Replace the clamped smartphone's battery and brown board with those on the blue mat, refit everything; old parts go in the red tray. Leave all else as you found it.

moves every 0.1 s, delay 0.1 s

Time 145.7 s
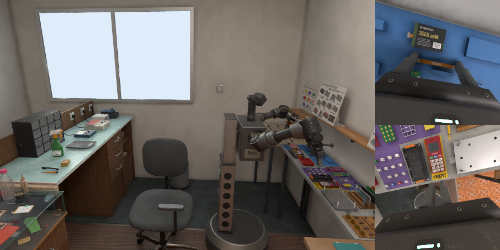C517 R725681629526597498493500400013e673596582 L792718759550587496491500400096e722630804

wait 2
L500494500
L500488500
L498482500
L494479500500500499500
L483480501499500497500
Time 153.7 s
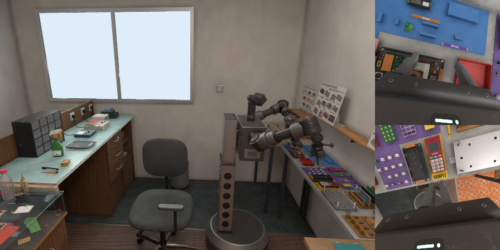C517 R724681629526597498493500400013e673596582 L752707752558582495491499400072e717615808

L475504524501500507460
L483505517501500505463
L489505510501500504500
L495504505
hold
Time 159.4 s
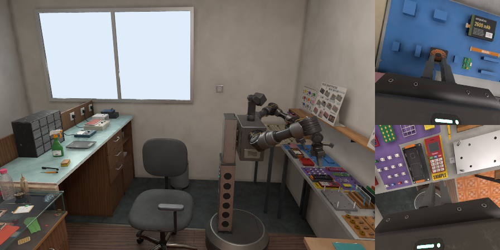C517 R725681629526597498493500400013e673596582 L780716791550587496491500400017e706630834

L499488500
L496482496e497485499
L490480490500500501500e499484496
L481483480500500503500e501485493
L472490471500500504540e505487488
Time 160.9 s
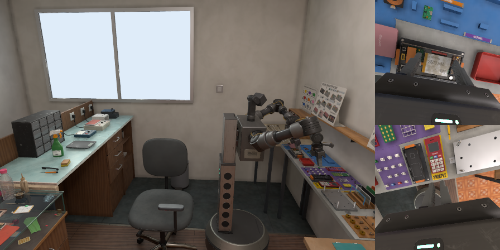C517 R724681629526597498493500400013e673596582 L751709761537593497492500400074e714618817

hold
hold
L499504500
L499507500
L500507500e502502497
L500505500
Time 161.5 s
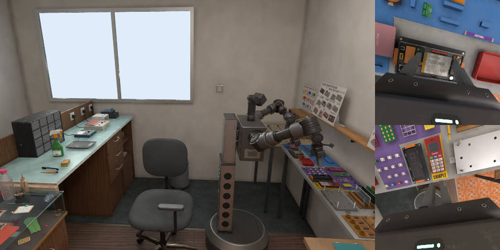C517 R724681629526597498493500400013e673596582 L751711761537593497492500400074e714619816

L500502500
hold
L500500500500500500490
hold
hold
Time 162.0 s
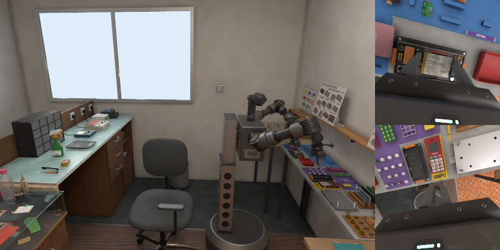C517 R724681629526597498493500400013e673596582 L751712761537593497492500400069e715619816

L500501501
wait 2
L500499501
L500498501
L500496501
L500494501
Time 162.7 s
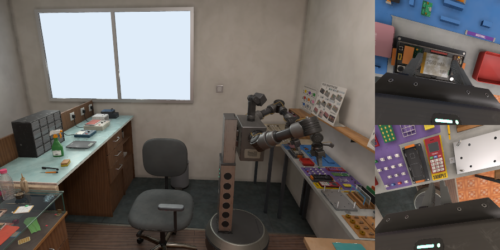C517 R725681629526597498493500400013e673596582 L751712761537593497492500400069e714619816

L500492501
L500491501
L500494500
hold
hold
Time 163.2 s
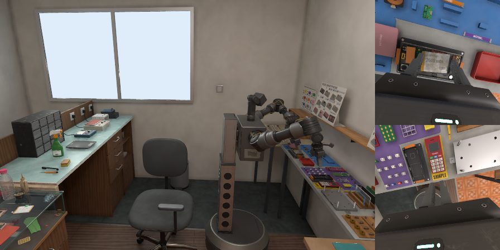C517 R725681629526597498493500400013e673596582 L751709761537593497492500400064e713617817

L500502500500500500510
L500503500
hold
L500501499
hold
hold
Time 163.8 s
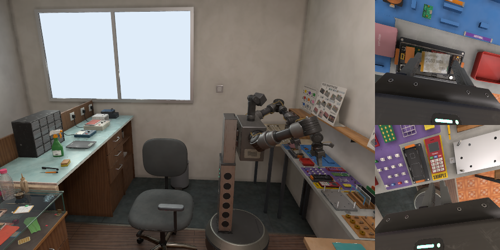C517 R725681629526597498493500400013e673596582 L751710761537593497492500400074e714617816

hold
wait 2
L500504501
L500507501500501500500
L500507501
L500505500
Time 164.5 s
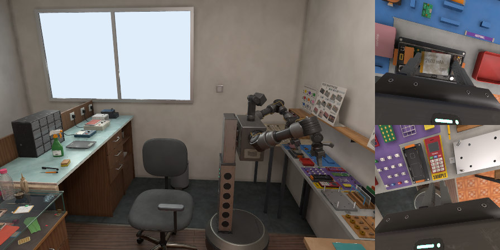C517 R724681629526597498493500400013e673596582 L751711761537593497491500400074e714619816

L500505500500500500500
L500505500500500500490
hold
hold
hold
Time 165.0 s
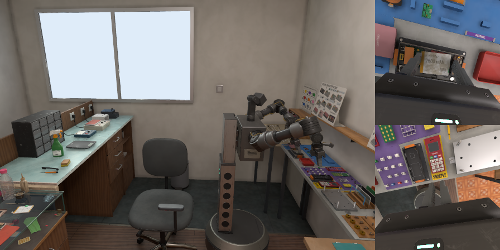C517 R724681629526597498493500400013e673596582 L751711761538592498491502400067e715618815

hold
hold
L500498500
L500494500
L500494500
hold
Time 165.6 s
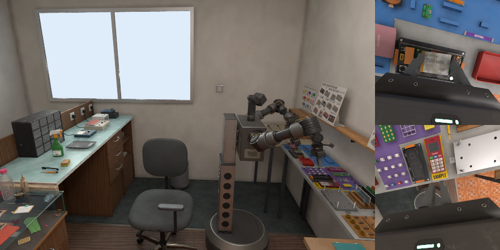C517 R725681629526597498493500400013e673596582 L751710761538593497491501400064e714618816

hold
L500500500499500500510
hold
hold
hold
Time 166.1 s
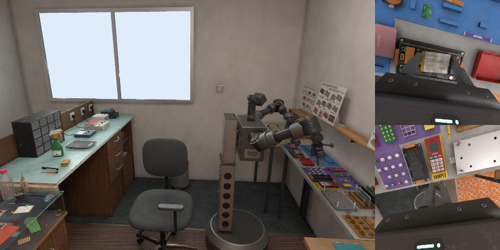C517 R724681629526597498493500400013e673596582 L751710761538593496491500400074e714618817

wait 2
L500504500
L500507500
L500507500
L500505500
hold
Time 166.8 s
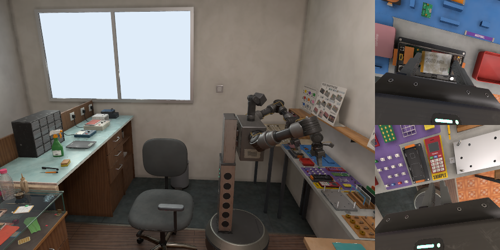C517 R724681629526597498493500400013e673596582 L751712761538593497491500400074e714620816

hold
hold
L500501500500500500490
hold
hold
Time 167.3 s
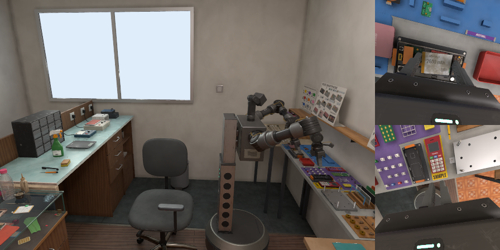C517 R724681629526597498493500400013e673596582 L751712761538593497491500400074e715620816

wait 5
L500499500
L500498500
L500496500
L500494500
L500492500
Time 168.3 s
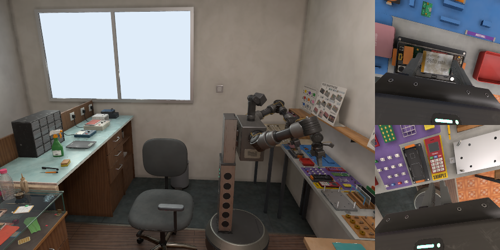C517 R725681629526597498493500400013e673596582 L751712761538593497491500400069e714619816

L500491500
L500494501
hold
hold
hold
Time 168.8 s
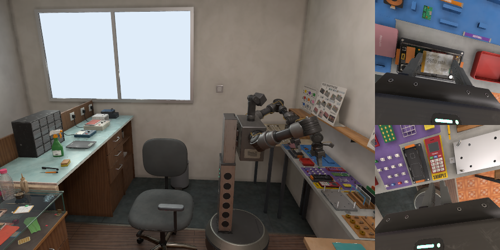C517 R725681629526597498493500400013e673596582 L751709761538593497491500400069e713617817

L500500493
L500500484
L501500474e510495473
L502500465500501500500
L503499455
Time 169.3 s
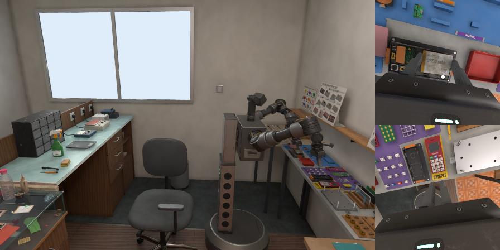C517 R724681629526597498493500400013e673596582 L751709751538593497490500400069e717616807

L503499448500501500500
L503499445500501500500
L503500447500501500500
L502500455500501500500e505500456
L502501463e502500463
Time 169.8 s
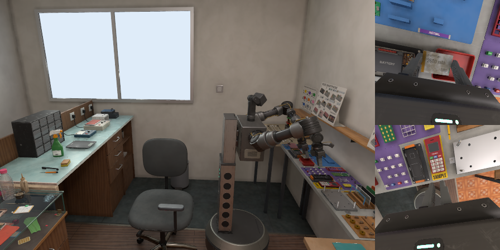C517 R725681629526597498493500400013e673596582 L753709725537593497489501401069e723617781

L502501474500501499500
L501502484
L500500492
hold
hold
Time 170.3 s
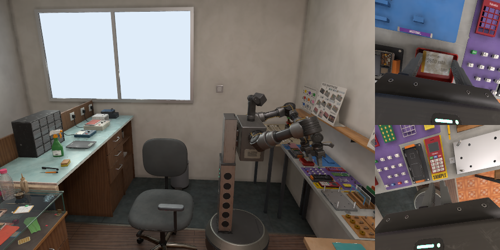C517 R725681629526597498493500400013e673596582 L754709717538593496488501401069e723617773

L500500501
hold
hold
L500500501
hold
L500500501
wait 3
L500502500
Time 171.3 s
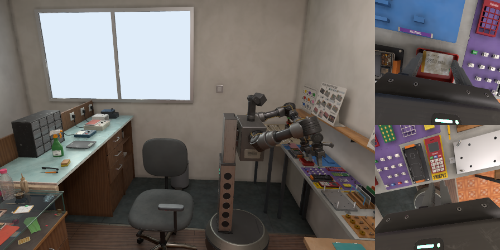C517 R725681629526597498493500400013e673596582 L754710717538593496488501401069e723617774

L500505499
L500513499
L500518500499499500500
L500516500
L501510500
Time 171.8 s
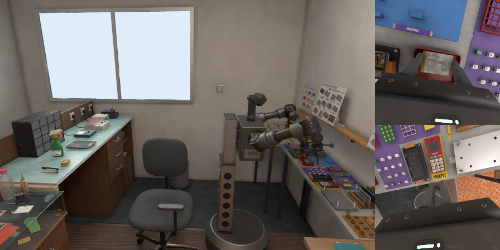C517 R725681629526597498493500400013e673596582 L754715717538593496489500401069e724621773

L500504500
L500501500500500500510
L500500500500500500504
hold
hold
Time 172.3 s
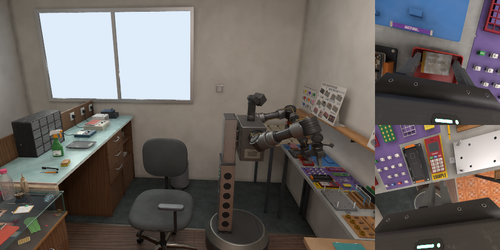C517 R724681629526597498493500400013e673596582 L754717717538593496489500401073e725623773

hold
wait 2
L500494500
L499488500
L499483500
L499482501500502500500
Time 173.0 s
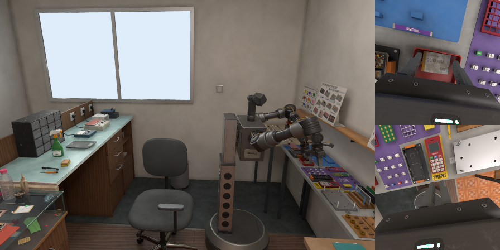C517 R725681629526597498493500400013e673596582 L754714717538593496489500401073e724621773

L500483506500509497500
L499487512499517494500
L498493517497525491500e496497548
L498497520495531490460e494506563
L498499522494534490460
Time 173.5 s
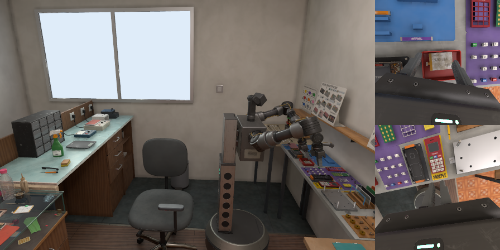C517 R724681629526597498493500400013e673596582 L753707723544587479456500410073e722617792

L498500523493534490460
L497500522491534491500
L497500521490534492500
L498499522489535493500
L498499522488535494500e472523546
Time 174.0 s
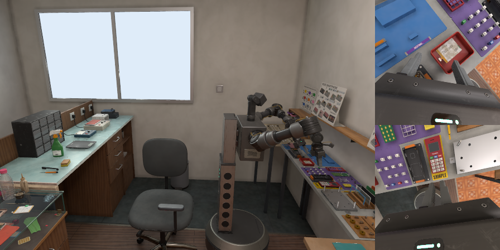C517 R724681629526597498493500400013e673596582 L752707734532575443413500452068e710633829

L498499521488534496460
L498499519488531497460
L499500516490526499472
L499501513492521500500
L499504509494515500500
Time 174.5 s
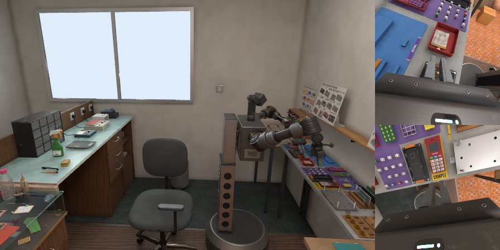C517 R725681629526597498493500400013e673596582 L751707744500562421400500500011e704639838

L499506505496509500500
L499505502
hold
hold
hold
hold
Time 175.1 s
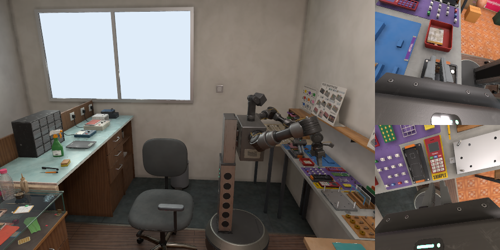C517 R725681629526597498493500400013e673596582 L750709745493559419400500508011e705641837

hold
hold
L500500499
L500500499500501500500
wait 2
L500503500
L500507500
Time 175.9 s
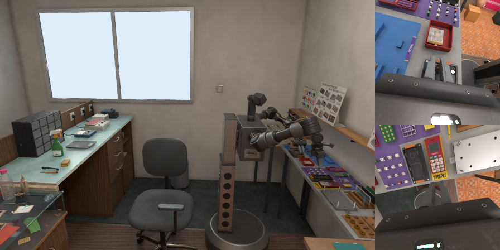C517 R724681629526597498493500400013e673596582 L751709745493559419400500509011e706641836

L500507500
L500505500
hold
hold
hold
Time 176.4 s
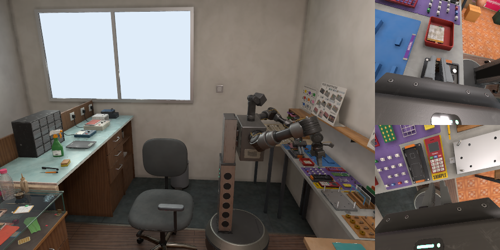C517 R724681629526597498493500400013e673596582 L751711745493559419400500509011e706642836

L500500500500499500497
hold
hold
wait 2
L500500500500500500497
L500500500500500500507
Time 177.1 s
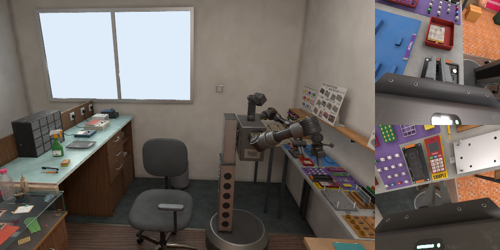C517 R724681629526597498493500400013e673596582 L751711745493559419400500508008e706642836

hold
hold
hold
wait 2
L499499500
L499497500
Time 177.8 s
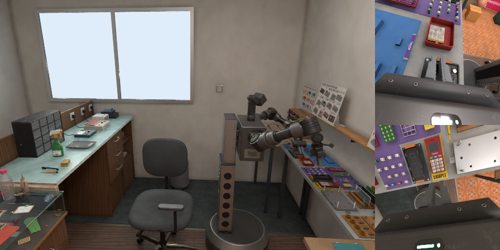C517 R725681629526597498493500400013e673596582 L751711745493559419400500508008e706642836

L500496500
L500495500
L500494500
L500493500
L500494500
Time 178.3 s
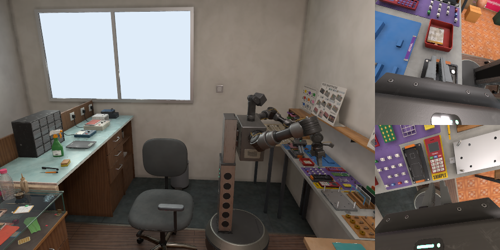C517 R725681629526597498493500400013e673596582 L750709745493559419400500508008e705641837

hold
hold
hold
L500500497501496500500
L499499494502490500500
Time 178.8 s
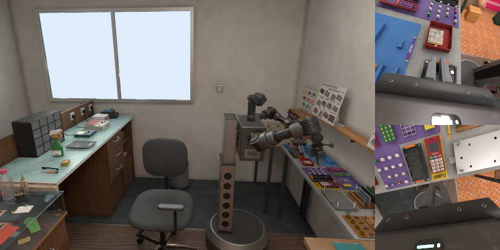C517 R725681629526597498493500400013e673596582 L751708745494559419400500508008e705640837

L497499490503483500500
L497499486503477500500
L497499482504470501500e498497502
L496500479505465502500
L496500477505463502500
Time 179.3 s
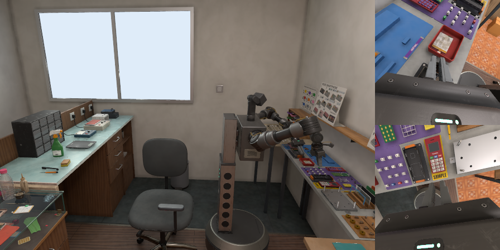C517 R724681629526597498493500400013e673596582 L749708737528565429407499462008e704640838

L495501478505463502500
L496500480504466502500e533478448
L497500482504470503500
L498500484503473503500
L498500484503473503500
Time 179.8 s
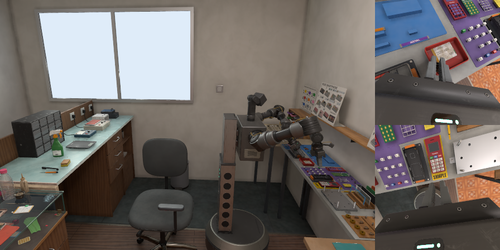C517 R725681629526597498493500400013e673596582 L747708727556570456439499421008e716632819

L498500484503473503500
L499499485503473503500
L499500486503474503500
L499501489502478502500
L499503493502484502500
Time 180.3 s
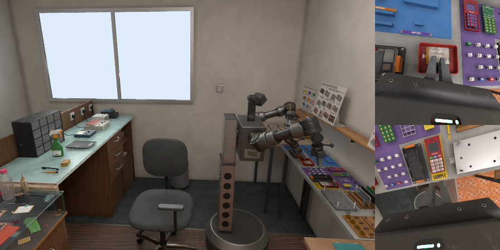C517 R724681628526597498493500400013e673596582 L746708719565574486480499402008e723616772

L500503497501490501500e494496471
hold
L500500500
hold
L500500500
L500503500
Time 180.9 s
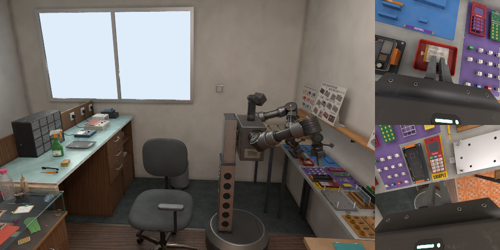C517 R724681629526597498493500400013e673596582 L746709718566575495492500400008e721614759

L500509500500499501500
L500514500
L500516500
L500514501
L500509500
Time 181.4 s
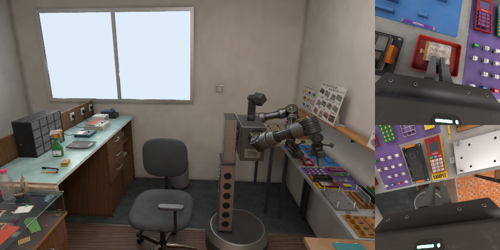C517 R725681629526597498493500400013e673596582 L746715718565576495493500400008e722619758

L500505500
hold
L500502500500500500510
L500501500500500500504
hold
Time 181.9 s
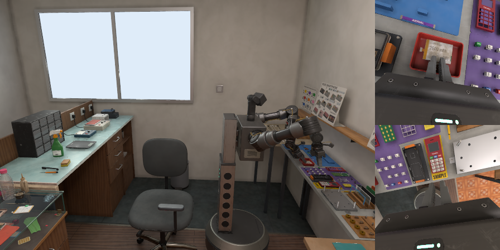C517 R724681629526597498493500400013e673596582 L746716718565575495493500400008e722620757

hold
hold
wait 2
L500495500
L500489500
L500484500
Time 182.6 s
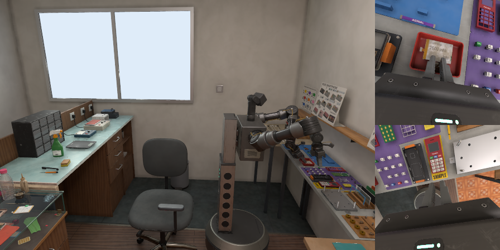C517 R725681629526597498493500400013e673596582 L746715718565576495493500400012e722619758

L500482502500501500500
L505483509500508499500
L511486517500515498500
L516492523499521498500e504505581
L518497526499523497500
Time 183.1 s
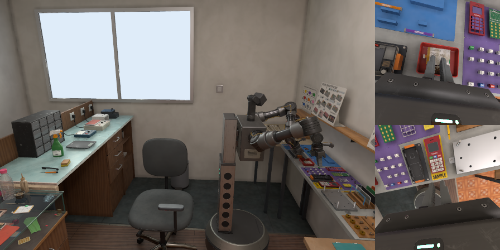C517 R724681628526597498493500400013e673596582 L748708721565575488482500402012e722614770

L519500527498524497530
L518500527498525497500
L519499528497526496500
L521498529497527496500
L524499533496531497500
